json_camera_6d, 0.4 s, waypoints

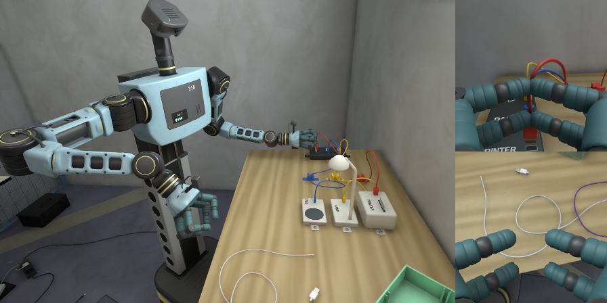R -40 192 651, 69 72 5, -40 44 -81, 24, tips 19 -20 109, 19 20 109, -19 20 109, -19 -20 109. L 418 -57 1206, 95 1 -31, -28 46 -84, 0, tips 19 4 109, 19 -7 109, -19 -6 109, -19 6 109. Base. Camera 617, -11 -90 -43
{"right": {"position": [-0.040, 0.192, 0.651], "rotation": [0.603, -0.536, -0.590, -0.400, 0.437, -0.806], "gripper": 0.024, "thumb": [0.019, -0.020, 0.109], "index": [0.019, 0.020, 0.109], "middle": [-0.019, 0.020, 0.109], "ring": [-0.019, -0.020, 0.109]}, "left": {"position": [0.418, -0.057, 1.206], "rotation": [-0.132, -0.889, -0.438, -0.284, 0.457, -0.843], "gripper": 0.000, "thumb": [0.019, 0.004, 0.109], "index": [0.019, -0.007, 0.109], "middle": [-0.019, -0.006, 0.109], "ring": [-0.019, 0.006, 0.109]}, "base": [0.000, 0.000, 0.000]}

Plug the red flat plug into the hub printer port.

{"right": {"position": [-0.040, 0.192, 0.652], "rotation": [0.603, -0.537, -0.590, -0.399, 0.437, -0.806], "gripper": 0.024, "thumb": [0.019, -0.020, 0.109], "index": [0.019, 0.020, 0.109], "middle": [-0.019, 0.021, 0.109], "ring": [-0.019, -0.020, 0.109]}, "left": {"position": [0.420, -0.056, 1.208], "rotation": [-0.151, -0.886, -0.439, -0.219, 0.463, -0.859], "gripper": 0.000, "thumb": [0.019, -0.007, 0.099], "index": [0.019, 0.011, 0.093], "middle": [-0.019, 0.010, 0.094], "ring": [-0.019, -0.011, 0.093]}, "base": [0.000, 0.000, 0.000]}
